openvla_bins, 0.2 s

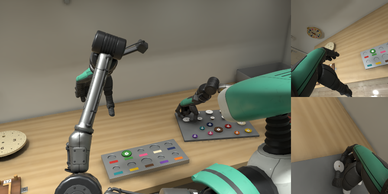R 189 107 1421, 2 90 43, -78 -26 57, 16, tips 17 25 106, 18 68 108, 6 43 68, -10 40 61, -21 40 55. L -123 19 866, 3 90 44, 57 35 -75, 96, tips 15 12 123, 21 -106 124, 4 -106 125, -13 -107 122, -28 -104 102. Base. Camera 1578, -3 -90 -44

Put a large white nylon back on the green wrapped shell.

128 123 126 128 128 128 33 128 128 128 128 128 128 128 129 127 128 128 127 128 128 128 128 128 128 128 128 128 255 128 128 128 128 128 128 128 128 128 128 128 128 128 128 128 128 128 128
